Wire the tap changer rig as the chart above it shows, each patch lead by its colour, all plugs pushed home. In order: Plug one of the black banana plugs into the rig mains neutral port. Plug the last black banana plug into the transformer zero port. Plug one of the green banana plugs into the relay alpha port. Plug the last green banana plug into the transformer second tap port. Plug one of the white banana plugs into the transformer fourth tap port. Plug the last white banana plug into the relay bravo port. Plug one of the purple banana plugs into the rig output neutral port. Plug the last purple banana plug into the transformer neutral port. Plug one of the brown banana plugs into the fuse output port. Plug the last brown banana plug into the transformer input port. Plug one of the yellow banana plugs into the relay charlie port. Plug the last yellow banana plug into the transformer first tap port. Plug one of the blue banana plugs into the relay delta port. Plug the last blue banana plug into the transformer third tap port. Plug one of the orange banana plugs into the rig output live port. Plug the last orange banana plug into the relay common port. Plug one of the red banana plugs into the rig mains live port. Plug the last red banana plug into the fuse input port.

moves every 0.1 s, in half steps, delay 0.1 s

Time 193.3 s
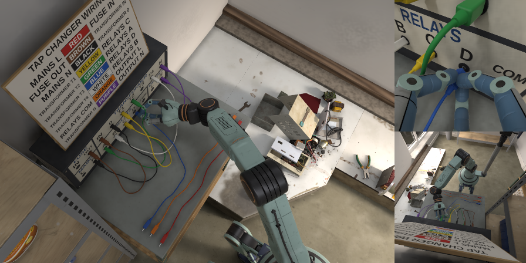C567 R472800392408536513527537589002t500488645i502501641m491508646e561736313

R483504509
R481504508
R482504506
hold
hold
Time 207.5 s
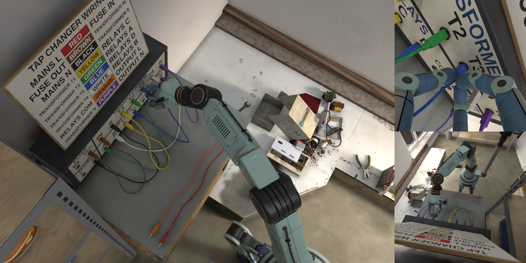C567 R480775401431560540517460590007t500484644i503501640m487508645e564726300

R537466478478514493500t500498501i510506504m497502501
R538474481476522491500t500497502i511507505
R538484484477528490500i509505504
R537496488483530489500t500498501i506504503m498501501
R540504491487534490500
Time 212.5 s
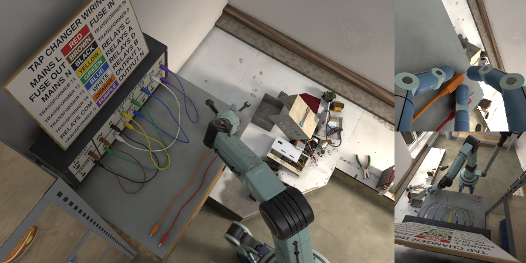C567 R552809397531572562593464495020t500481647i516509646m486511646e569720290

R495500503
R500490500m501500500
R500482500
R500478500
R500478497t500498499i502501500m500501499
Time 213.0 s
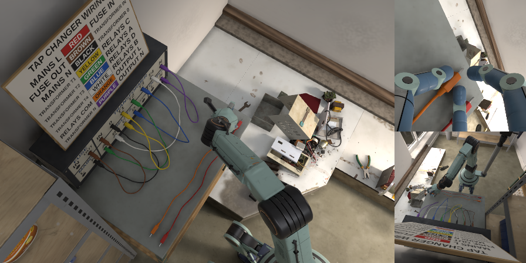C567 R551806398531572562593465495021t500481647i516509646m483509647e568720291

R492482478t500498500m499501500
R485488460
R489492469
R496498489
hold
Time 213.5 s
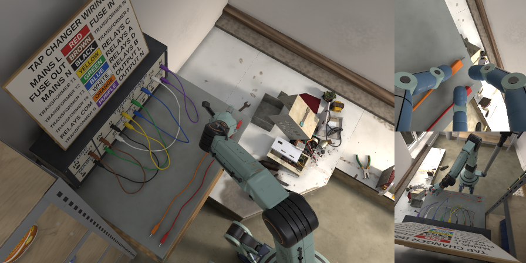C567 R549803392531572563593465495025t500479647i517510646m482510647e570718286

hold
R509514515
R516528528
R513532523
R504528508
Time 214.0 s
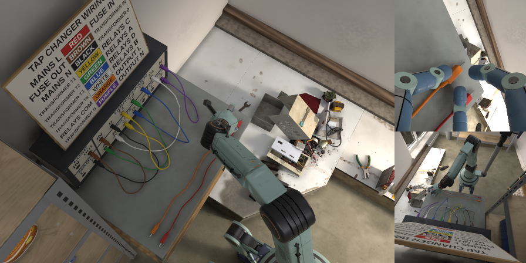C567 R551807396531572562593464495025t500479647i518510646m482510647e569719289

R500518500
R500510500
R500508500500502500500
Rt500504500i496498500m504497500
R503506500m504497500
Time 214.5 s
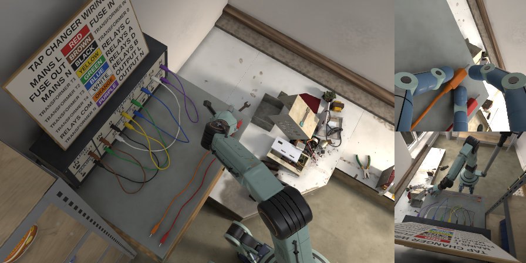C567 R551809396531572563594465494023t500482646i517510646m483511647e568720291

Rt500503501i496497500m504497500
Rt500503501i496497500m504497500
Rt500498501i496497500m499500500
Rt500504498i493496496m508495496
Rt500510494i487493491m515490490
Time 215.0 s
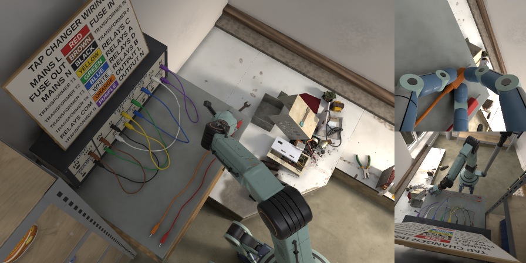C567 R551810396531572563593465494012t500487646i511506647m487509647e568720291

Rt500513492i484491488m519488487
R500500500t500513493m517487488
R500492500t500508496i496498498m511490492
R498484499t500510495i496497498m513488491
R498472496t500508496i499499500m511489492
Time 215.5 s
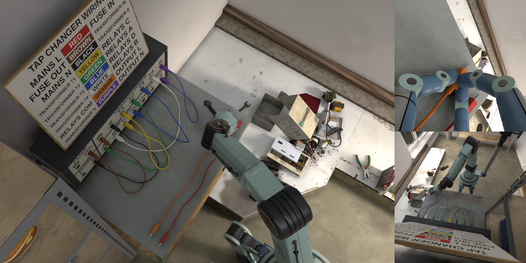C567 R551809396531572562593465494003t500488645i503502641m490508646e568720291

R497468495m511488492
R498478496
hold
hold
R500500500
R498496499500498500500t500509495i499500500m511487491
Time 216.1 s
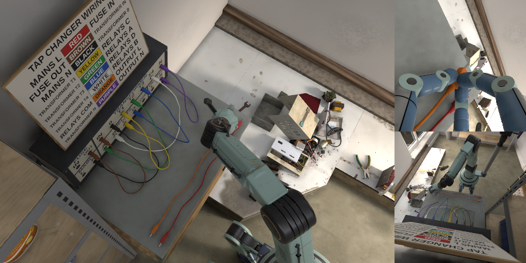C567 R551804395531572562593465494003t500488645i504502641m490508646e569719288

R493472502500494503500
R486448505499488504500
R479428507499478507500
R473422509501472508500t500510495m510486491
R465428513501468511500
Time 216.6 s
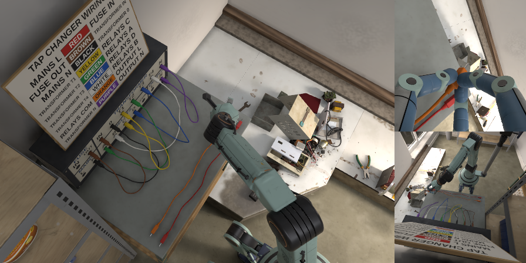C567 R547791396520573565595469506004t500488645i504502641m489508646e572717284

R460442515500466510500i500500501
R460454515500464510500t500511494i499499500m512486490
R458464515500464513500i501500500m511486491
R459474516500464513500t500512494i498498499m512485490
R458478518501464511500i499499500
